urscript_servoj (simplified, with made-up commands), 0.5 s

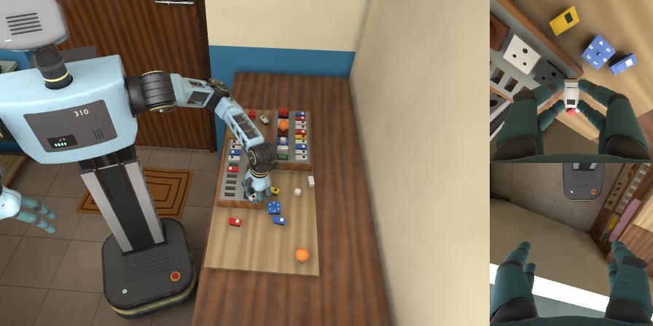R joints 126 44 -101 115 -60 93 159, 380 -130 427, 0 0 -100, 0 100 0, 112, tips 19 -66 131, 19 66 131, -19 66 131, -19 -66 131. L joints -45 40 39 115 -124 92 10, 235 485 101, -3 -6 -100, 94 34 -5, 15, tips 19 15 129, 19 -16 130, -19 -16 130, -19 15 130. Torso joints 806. Base. Camera 926 226 1132, -62 20 -76, 30 95 0
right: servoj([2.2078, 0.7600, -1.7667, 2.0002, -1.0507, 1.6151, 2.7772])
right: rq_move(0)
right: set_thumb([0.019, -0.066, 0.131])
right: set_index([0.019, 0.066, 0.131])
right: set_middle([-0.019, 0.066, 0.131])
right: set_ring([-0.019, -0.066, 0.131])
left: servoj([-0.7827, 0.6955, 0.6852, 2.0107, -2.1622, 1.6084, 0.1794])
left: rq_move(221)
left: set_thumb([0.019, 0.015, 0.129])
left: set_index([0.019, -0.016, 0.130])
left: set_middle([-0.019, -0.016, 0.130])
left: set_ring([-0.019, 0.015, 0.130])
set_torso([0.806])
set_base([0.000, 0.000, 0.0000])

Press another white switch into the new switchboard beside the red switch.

right: servoj([2.2078, 0.7593, -1.7671, 2.0006, -1.0523, 1.6141, 2.7779])
left: servoj([-1.0910, 0.2863, 0.8123, 2.2898, -2.3129, 1.6122, -0.6973])
left: rq_move(255)
left: set_thumb([0.019, -0.013, 0.113])
left: set_index([0.019, 0.026, 0.099])
left: set_middle([-0.019, 0.026, 0.098])
left: set_ring([-0.019, -0.027, 0.098])
